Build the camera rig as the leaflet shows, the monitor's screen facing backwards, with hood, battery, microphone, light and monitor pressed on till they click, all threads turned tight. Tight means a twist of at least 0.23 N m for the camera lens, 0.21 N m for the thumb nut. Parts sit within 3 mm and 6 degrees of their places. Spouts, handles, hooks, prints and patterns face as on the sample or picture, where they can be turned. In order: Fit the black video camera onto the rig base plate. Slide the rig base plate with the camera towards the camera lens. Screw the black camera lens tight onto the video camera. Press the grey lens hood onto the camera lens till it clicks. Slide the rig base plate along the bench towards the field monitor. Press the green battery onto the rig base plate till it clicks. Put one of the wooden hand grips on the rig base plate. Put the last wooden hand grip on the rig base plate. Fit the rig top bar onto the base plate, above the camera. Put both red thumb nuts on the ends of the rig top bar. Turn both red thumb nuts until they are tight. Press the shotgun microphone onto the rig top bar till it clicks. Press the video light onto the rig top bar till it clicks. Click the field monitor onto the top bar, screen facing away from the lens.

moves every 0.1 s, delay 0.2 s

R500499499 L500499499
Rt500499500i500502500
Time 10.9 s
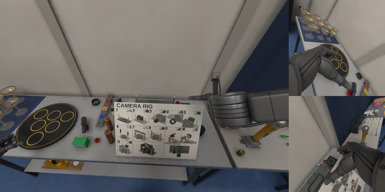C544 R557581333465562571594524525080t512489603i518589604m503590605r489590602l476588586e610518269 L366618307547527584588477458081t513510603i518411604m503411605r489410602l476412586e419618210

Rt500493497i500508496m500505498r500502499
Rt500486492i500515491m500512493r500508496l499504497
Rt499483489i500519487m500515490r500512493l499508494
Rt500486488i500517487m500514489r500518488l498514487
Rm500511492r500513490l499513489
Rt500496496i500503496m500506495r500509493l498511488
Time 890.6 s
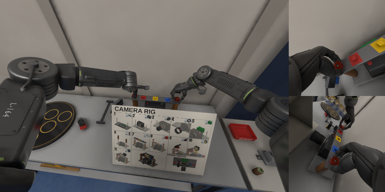C544 R548620369500600500406500533023t512522605i520558605m505558605r492533555l482533550e593564294 L487620376500600500503500400024t512477605i520443606m506438605r492466555l482467550e427547314

R499500498501554500500t502518494m499490496r500500498l501500498 L498499498500554500500r500500497
R499500498501557501500i499491498r500500498e507460496 L498499498500557500500t500489497m500505499l501500498e485503495
R498500498501556501500r500500498l501500498e499469501 L498499499501557499500t500488496i498510497m500506498r500500498
R498500498501555502500r500500498l500500498 L498499501501556499500t500486496i498511497m500509498r500500498l500500498
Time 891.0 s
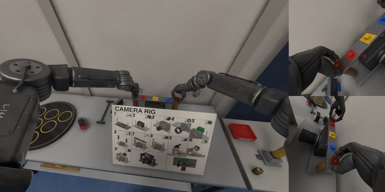C544 R549621369502600499430502571021t513523604i520557605m505557605r492533552l483533548e599555291 L487621376499600499459498409020t514474604i521444606m505440605r492466553l483467548e421548313

R498499499501557501500 L498499501501557498500r500500498l500500498
R498499500502558501500r500500498l500500498 L498498501501558498500m500507498r500500498l500500498
R499498501502551500500 L499498500501551497500r500500498l500500498
R499498501502540500500t502513496i498493498m500491497 L499498499500541496500t499487496i499508498m500504499
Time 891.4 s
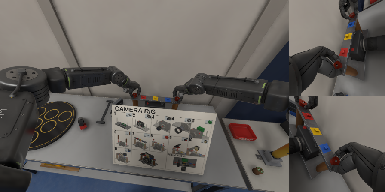C544 R548620369500600498483502599020t512524604i521557605m505557605r492533550l483533545e597549293 L486620377497600499414497449019t514475604i520445605m505442605r492467550l482467546e420557312

R499499501501526500500t501505499i499498499m500497499l500500501 L500499499500527497500t499495499i499503500m500502500r500499500l501500500
R500499500t500501500i500501500m500501500r500500501 Lt499500500i500499500m500499500r500500501l500500501
R501498499500501500500t501500500i501502500m500502500 L501498499500501499500t499501500m500499500
R501498499500488500500t501500499i501503500m500503500e505499497 L501498500500488500500t499502500i500498500m500498500
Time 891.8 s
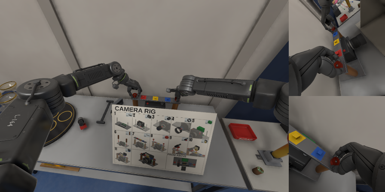C544 R548620369500600500524500597022t511522604i520556605m505557605r492533549l482533545e593550295 L486620377500600500401500489021t515476604i520444606m505441605r492466549l483467545e426563314

R501498499500472500500t501499499i500504500m500503500 L501498500500471501500t499502500i500498500m500497500e483486495
R501499499500457500500t500498499i500505500m500504500 L501498500501456501500t499504500i500496500m500496500
R501499498500448500500t499498500m500502500 L501498498501447500500m500498500
R502499498500444500500 L501498497501445499500m500501500e495456498
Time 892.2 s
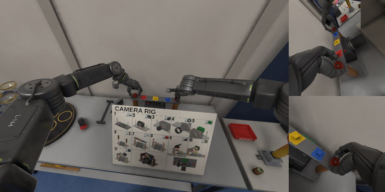C544 R548620369500600500509500600028t513519604i521560605m505560605r492533550l482533545e596550293 L486620377499600500404499473026t514479605i521441606m505439605r492467550l482467545e422560312

R502498500501443501500t500498500r500500501l500500501 L501499496500444498500t500502500i500498500r500500502l500500501e504461500
R501498501501443501500t501499500i499500500r499501505l500500503 L501499497500444498500t499499500i499501499m501500500r500500503l500500503e512473503
R501498502501442502500t501504500i499495500m501496500r499501506l500500505 L501499498501442498500t499495500i499507499m501504500r499499505l500500504
R500498501501440502500 L501498500502440498500i500506500
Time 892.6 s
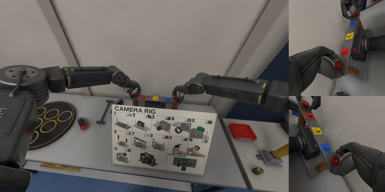C544 R549620369502600498445502583032t512517604i521563605m505562605r492533551l482533547e599553291 L486620376498600499442498419031t514482605i520439606m505438605r492467552l482467547e421547312

R499498499501445503500i500495500m500496500r500500502l500500502 L501497501503445499500t499495500i500499500m500499500
R498498497502455503500t500503500i500501500m500495500 L500498500503455499500t499496500m500499500r500500501e526500508
R498499496501475503500t500502501i500500499 L500498499502474500500t500499500i499503500m499502500
R498499496501495501500t500500501i500500499m500501500 L500499498501495500500t501492498i499508499m500506499r500500499
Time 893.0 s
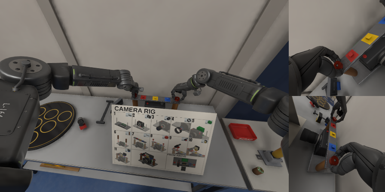C544 R549620370501600499410502544025t513521604i520560606m505558605r491534556l482533550e593563294 L486620376499600499491499400025t513478605i520441606m506439605r491466555l482467550e427546314

R499500496500518500500t500505499i499495500m500498499r500500499l501500499e512493493 L500500499500518500500t502485495i499511498m500509497r500500497l501500498
R500500497500537499500t501512496i499493499m500494497r500500497l501500498e521482489 L500500498500537500500t502487496i499508498m500506498
R499500498501550499500t502517495i499491499m500491497 L499500497499550500500
R499499498501556500500t503515495i499492498l501500498 L499500497500556500500m500504499r500500498l501500498
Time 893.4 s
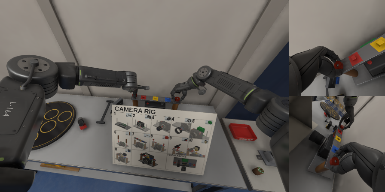C544 R548620369500600499409500540023t512522604i520558605m505557605r492534555l482533550e596562292 L487620376500600500495500400022t512477604i520443606m505442605r491466554l482467549e426546313

R498499497501557501500t503516495i499491498m499491497r500500498l501500498 L499499498500557499500m500505499r500500498
R498499497501555502500r500500498e497474502 L500499499501556499500t503487496i499510497m500507498r500500498l500500498
R497499497501556502500r500500498l500500498 L499499500501556498500t503485495i499512497m500509497r500500498l500500498
R498498499502557501500r500500498l500500498 L500499499501558498500i499511497r500500498
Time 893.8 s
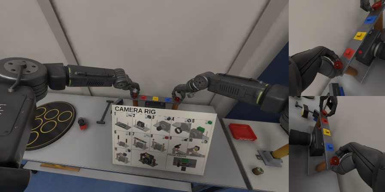C544 R549621369502600499447502585020t512524604i520557605m505555605r492534552l483533547e599551291 L486620376498600499440498420022t511475604i520442606m505440605r492466551l483467546e420549312

R498498500502556500500 L500499498500556497500t503483494m500506498r500499498l500499498
R498498500503547500500t505515495r500500498l500500498 L500499497500547497500t502483495r500499498
R498498500502535500500t503509498i499494499m500495499l500500499 L500499497500535497500t501489497i499506499m500503499r500500499
R499498500501521500500t501502500i500499500m500499500r500500501l500500501 L501498498501521498500t500498500i500501500m500501500r500501501l500501501
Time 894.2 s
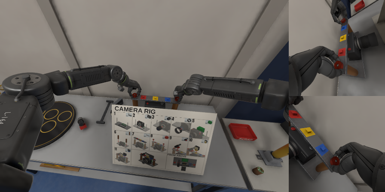C544 R548620369500600499504501600020t511524604i520557605m504555605r492533550l482533545e595549293 L486620377498600500405498468021t512477604i520443605m505442604r492466549l482466544e423561313

R499498499500511500500t500501500i500502500m500502500 L501498498501512499500t500501500i500499500m500499500
Rt501500500i500503500m500502500 L501499498500505500500t501501500i500498500
Rt501500500i500504500m500503500 L500499498500502501500t501501500i500498500m500498500
Rt501499500i500504500m500503500 Lt501501500i500497500m500497500
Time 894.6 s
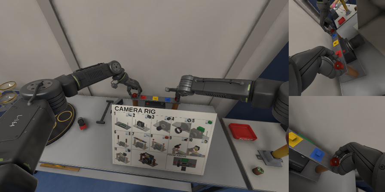C544 R548620369500600500528500596024t509521604i520558605m504557605r492533551l482533546e592550295 L486620377501600500400501492025t512479605i520442605m505441605r492467549l482467545e426563314

R500499499500501500500t501498499m500503500 Lt501502500i500497500m500497500
Rt501498499
Lt500503500m500501500r500500501l500500501
Rm500501500 Lm500501500r500500502l501501502
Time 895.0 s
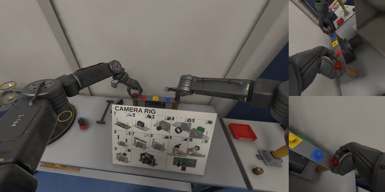C544 R548620369500600500529500596029t510519604i520562605m504560605r492533551l482533546e592550295 L486620377500600500400500493030t513481605i520439606m505438605r492467550l482467545e427563314

R500500499500497500500t501499501r500500502l500500501 L500499499500497500500r500499504l500499503
R500499499500490500500t502498501m501501500l500500502e503498498 L500499499500490500500m500499501l500499503e495495499
R501499499500479500500m501501500l500500503 L501498499500479500500r500499503l500500502
R501498498500464500500r500500502 L501498499500464500500r500500502l500500501
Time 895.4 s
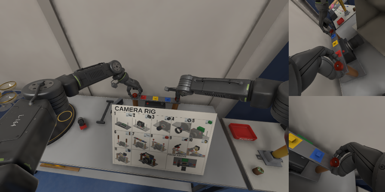C544 R548620369500600500526500597031t511518604i520562605m504561605r492533552l482533547e593550295 L486620377500600500401500489032t512483605i520438606m505439605r492466553l482467548e426563314

R501499498500452500500e517499489 L500498499501452500500l500500501e479470495
R501499498500446500500r500500502l500500501 L501499498501446500500l500500501
R502498499501444501500 L501499496501445499500r500500501e499459499
R502498501501444501500 L501499496500444498500e507467501
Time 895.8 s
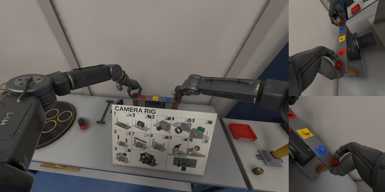C544 R548620369501600498481502598032t512517604i520562605m505562605r492533554l482533549e598549292 L486620377498600500415498447033t512483605i520438606m505438606r492466555l482467549e420554312

R501497501501443501500t500503500i500498500m500497500 L502498497500443498500t500497500i500504500m500504500e513479503
R501498501501441501500t500505500i500495500m500495500 L502498499501441498500t500495500i500506500m500506500
R500498500501441502500 L501497501502441499500t500495500i500506500m500501500e526495508
R499498498501449503500t500504500i500500501m500495500 L500498501503449499500t500495500i500501500m500500499
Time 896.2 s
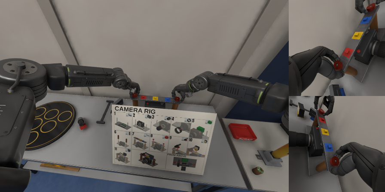C544 R549620370502600498428503570028t512519604i520560605m505559605r492533555l482533550e598556291 L486620376499600498461498408028t512481605i520441606m505439606r492466556l482467550e422546313

R498498496501462503500t500504500i500500499m500499500 L500497500503462500500t500495500
R498499495501483502500i500500499m500501500 L500498499502483500500
R498500496501503501500i500496499m500497499 L500499498501504500500t501495498i499506498m500504499r500500499
R499501498501526500500t501509498i499493499m500493498r500501499l501500499 L500500498500526500500t502490497i499510498m500507499r500500497l501500498e487500496
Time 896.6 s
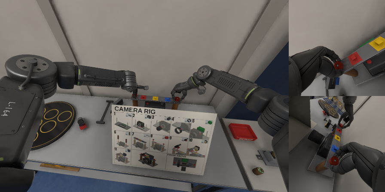C544 R549620369500600499405500531024t512522605i520560605m505558606r492533555l482533550e592563294 L487620376500600500505500400025t512477605i520441606m505439605r492466556l482467550e429545314

R499500498500543499500t503515495i499490498m500490496r500500497l501500498 L499500498500543500500t502493498i499508499m500505499
R499500498501553499500t504517494i499491498m500490496e519466490 L499500497499553500500t502491498i499507499
R498499498501556500500i499491498l501500498 L498499498500557500500t501489497i499507498m500506498r500500498l501500498
R498499497501556501500r500500498l500500498e499463501 L498499499501557499500t500489496i499508497m500508497r500500498
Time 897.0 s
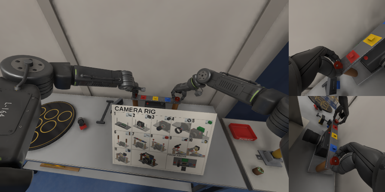C544 R549620369502600499422502563020t512524604i520557605m505556605r492533553l482533548e598559291 L487620376499600499469499405021t514475604i520444606m505440605r492466553l482467548e424545313

R498499497501556502500t502517495m499492497r500500498e495478503 L498498500501556498500t500488496i498510497m500510497r500500498l500500498
R497499498502557502500r500500498l500500498 L498498501501556498500t500486496r500500498l500500498
R497499499502558501500 L498498500501558498500r500500498
R498498500503552500500t504516495m500490497r500500498l500501498 L498498499501553497500t499485495m500507498r500500498l500499498
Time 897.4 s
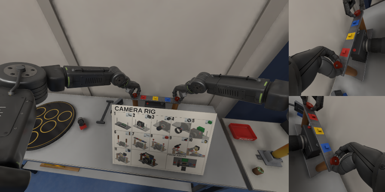C544 R548620369501600498473502596020t511524604i520557605m505556605r492533551l482533546e598549291 L486620376497600499420497440019t514475604i520445605m505442605r492466551l482467545e420552312

R498498501502542500500t504514496m500491497l500500499 L499498499500543496500t498486496i499508498m500506498l500500499
R499498500502529500500t502507498i499496499m500496499r500500499e483501511 L500498499500529497500t499494498i500504499m500503499
R499499500501517500500t500501500i500501500m500501500r500500501l500500501 L500498500500517498500t500501500i500499500m500500499r500500501l500500501
R499498500500503500500t500500499i500502500m500502500l500500501 L501498500500503499500t500501500m500499500l500500501
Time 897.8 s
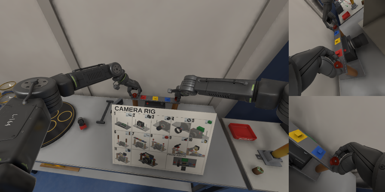C544 R548620369500600500521500598021t511523604i520556605m505556605r492533549l482533544e593550295 L486620376499600500401499485020t515476604i520445605m505442605r492466549l482467544e425562313

R500498500500491500500t501500500i500503500m500503500 L501498500500491499500t499501500i499498500m500498500
R500498499499475500500t501500500i500503500m500503500 L500498500500474500500t499502500i500498500m500497500e485487497
R501499499499459500500t501498500i500504500m500504500e516498489 L500498499500459501500t499503500i500496500m500496500
R501499498500449500500i500502500m500502500 L500498498501449500500t499503500m500498500
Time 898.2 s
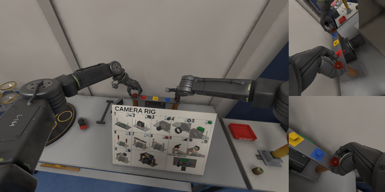C544 R548620369500600500517500599026t510520604i520559605m505559605r492533550l482533545e594549294 L486620377500600500402500481025t515479604i520442606m505440605r492466550l482467545e424562313

R502498498500446500500 L501498497501446499500t500502500i500498500m500501500
R502498499501446500500t501498500m500501500r500500502l500500501 L501499496500446498500t499502500i500498500m500501500r500500501l500500501e503463500
R502498501501445501500l500500503 L501499496500445498500t499502500r500500502e510473502
R501498501501443502500t502504500i500496500m500496500r499501505l500500505 L501499498501443498500t498495500i500506500m500503501r499500505l500500505
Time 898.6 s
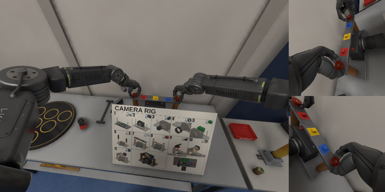C544 R548620369501600498462502592030t511518604i520562605m505561605r492533550l482533545e599549291 L486620377498600500428498431030t515481604i520439606m505439605r492466550l482467545e420548312

R500499501501441502500 L502498500502441499500t498495500i500506500m500504501
R499498499502443503500i500496500m500495500 L501497501503443499500i500503500m500500499
R498498497502452503500t500503500i500501500m500495500r500500501 L500497501503452499500t500496500i499500499m500500499e526500508
R498499496501467502500t500500501m500495500 L500497499502468499500t500496500
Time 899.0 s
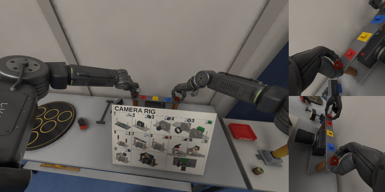C544 R549620370502600499416502554024t513522604i520560605m505557605r491534555l482533550e596560292 L486620376499600499481498402025t513478604i521442606m505439606r491466555l482467550e425545313

R498499496501489501500t500503499i499496499m500499499 L500498499501489500500t501495499i499506499m500504500
R499501496500510500500t501510498i499493499m501496498r500500498l501500498 L501499498500511500500t502488497i499509499m500507499r500500498l501500498
R500500497500532499500t502517494i499491498m500493496e520487488 L500500498500532500500t502487496i499509498m500508498
R500500497500547499500t502516495r500500497 L500500497500547500500i499507498m500505498r500500497
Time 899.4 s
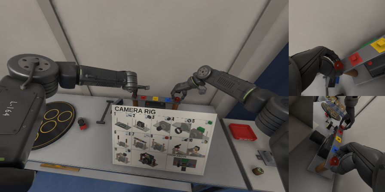C544 R549620369500600500407500537022t512523604i520558605m505556605r492534554l482533549e593564294 L487620376500600500498500400022t512477605i520443606m505441605r491466554l482467549e429545314

R499500497501555499500t503516495i499492498m500491497l501500498 L499500497500554500500t502487496i499508498m500506498l500500498
R498499497501557501500i499491498r500500498e506458497 L499500498500557500500t502485496i499510498m500507498r500500498e487505496
R497499497502556501500t504515496r500500498l500500498e498466501 L500499499501556499500t503484495i499512497m500509497r500500498l500500498e485525496
R497499497502556502500r500500498l500500498 L499499500501556499500t503484495i499513497m500510497r500500498
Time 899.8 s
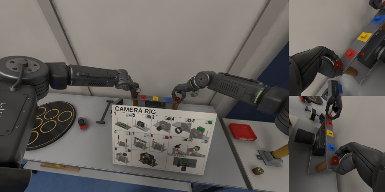C544 R549620369502600499437502578020t511524604i520558605m505555604r492534552l483533547e599554291 L487620376498600499451498413022t511476604i520442606m505440605r491466552l482467547e422546312

R497499498502557501500 L499499500501557498500i499511497r500500498l501499498
R497498499503557501500t505515495r500500498l500500498 L499499499500558498500t503482494r500499498
R497498500503549500500 L500499498500550497500m499507498r500499498l500499498
R497498500503538500500t504512497i499494499m500494498 L500499497500539497500t502486496i499508498m500505499
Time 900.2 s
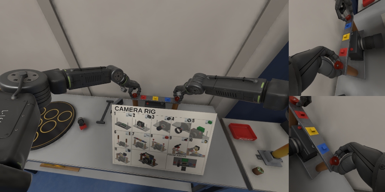C544 R549620369500600498493502600020t511524604i521557605m505555605r492533550l482533545e597549292 L486620377497600500410497457021t512477604i520444605m506443604r492466550l482466545e420557312

R498498500502524500500t501504499i500498499m500498499r500500501l500500501 L500499498500525497500t500495499i500503500m500502500r500501500l500501500
R498498499501514500500t500501500i500501500m500501500 L500499498500514499500t500501500i500499500m501499500r500501501l500500501
Rt501500500i500503500m500502500 Li500498500m500499500l500500501
Rt502499500i500503500m500502500 Lt500501500i500498500m500498500
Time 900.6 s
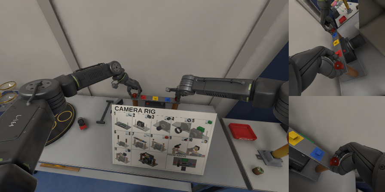C544 R548620369500600499527501596022t509522604i521557605m505556605r492533550l482533545e592549295 L486620377500600500400500490023t512479605i521443606m505442605r492467549l482466544e426563313

Rt502499500i500504500m500503500 Lt500502500i500497500m500498500
Rt501497500i500503500m500504500 L500499499t500504500i500496500m500496500
Ri500501500
Li500497500r500500502l500500501
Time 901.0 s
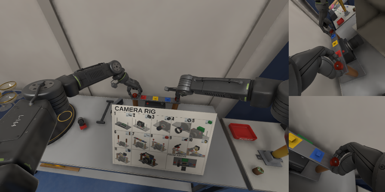C544 R548620369500600500529500596027t510520604i521561605m505559605r492533550l482533546e592549295 L486620377500600500400500492029t512481605i521440606m505439605r492467549l482466545e427564314

R500499499501499500500t501498500m500501500r500500502l500500501 L500499498501499500500t501501500i499499500m500501500l500500502
R500499499501493500500r500500503l501499502 L500498498500493500500m500501500r500499504l500500503
R500499499500483500500t502498500i499501500m500501500l501499502e506497496 L500498499500484500500l500500501
R501499499500468500500r500501503l501499502 L500498499500468501500r500499503l500500501e481486495
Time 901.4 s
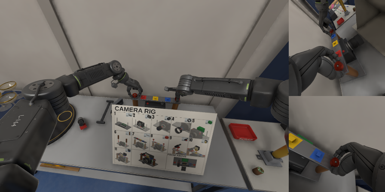C544 R548620369500600500527500596031t511518604i521561605m505561605r492533552l482533547e592549295 L486620377500600500400500491033t512483605i520438606m505438605r492466552l481466547e426563313

R501499498500455500500r500500502 L500499499500455501500r500500502l500500501
R501499498500447500500l500500501 L501498498501447500500
R502499498500445500500r500500501 L501499497501445499500l501501502e495458498
R502499500501444501500 L502499496501444498500l501501502e504465501
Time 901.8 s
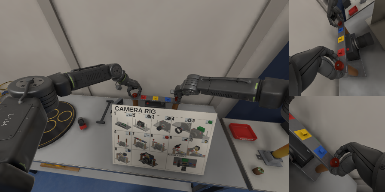C544 R548620369501600499486501599033t512517604i520562605m505562605r492533555l483532549e597548292 L486620377497600500413498451033t513483605i520438606m505438605r492466555l481466548e420557312

R501498501501443501500m500499500l500501501 L502499497501444498500t500498500i500502500m500501500e510478503
R501498501501441502500t500504500i500496500m500495500 L501498499501442498500t500494500i500506500m500505500
R500498500501440502500 L501497501502440498500i500506500
R499498498501446503500m500495500 L501497501503446499500t500495500m500499500e527499509
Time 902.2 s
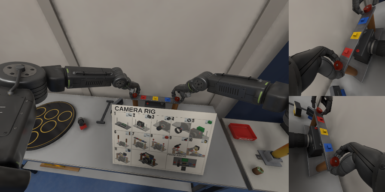C544 R549620370502600498432503573031t513517604i520561605m505561605r492534555l482533550e599555291 L486620376498600498456498410030t513481605i520440606m505439605r492466555l482467550e421548312

R498499497501457503500t500503500i500501500m500495500 L500498500502457499500t500495500i500500499m500499500
R498499496501476502500t500503500m500498500 L499498499502477500500
R498499496501497501500m500501500 L500499498501497500500t501495499i499506499m500504499
R499500497501520500500t500499500m500499499 L500500498500520500500t502490497i499509499m500507498r500500498l500500498
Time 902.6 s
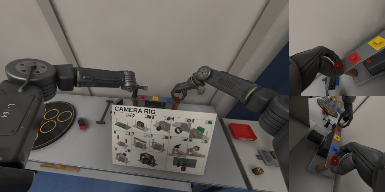C544 R548620369500600499405500531024t513521604i520561605m505556606r492534555l482533550e592563294 L486620376500600500504500400025t512478605i520441605m505439606r492466555l482467550e427548314

R500500498501539499500t501506499i500497500m500495499r500500499e522482488 L500500498500538500500t502493498i499508499m500505499
R499500498500551499500t502513497i499493499m500491497r500500498l500500498 L499500497500551500500t502491497i499508498r500500497l501500498
R498499497501556500500t503517495i499492498m500490496r500500497 L499500497500556500500t501490497i499508498m500505499l501500498
R498499497501556501500l501500498 L498499498500557499500t500489497i499508498m500507498r500500498
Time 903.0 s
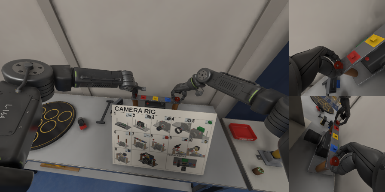C544 R549620369502600499420502559023t512522604i520559605m505556605r492534554l482533549e598559291 L487620376499600499474499404021t513476604i520444606m505440605r492466553l482467548e423548313

R497499497502555502500t502516496i500493499m500490497r500500498l501501498e496472502 L497498500501556499500t500488496i499509497m500509497r500500498l500500498
R497498498502556502500r500500498 L498498500501556498500t500486495i499510497m500510496r500500498l500500498
R497498499502558501500r500500498l500500498 L498498500501558498500r500500498
R497498500502555500500t504515495i499493498m499488495r500500498l500500498 L498498500501555497500m499508497r500500498l500500498
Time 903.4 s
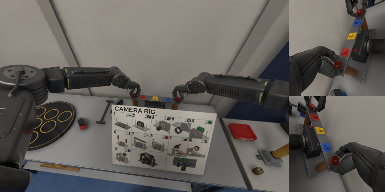C544 R548620369501600498468502595021t511524604i520558605m506557605r492534552l483534547e598549291 L486620376497600499423497436019t514475604i520445605m506441605r492466551l482467546e419553311

R497498500502545500500 L499498499501546496500t499485495i498508498r500499498l500499498
R497498500502532500500t502509498i499496499m500494498 L499498499500533497500t499491498i499504499m500504499r500500499l500500499
R498498500501520499500t500501500i500501500m501500500r500500501l500500501 L500498499500520498500t500499500i500501500m501500500r500500501l500500501
R498497500501507499500t499500500i500502500m501502500 L501497500500508499500t500501500i500499500m501499500
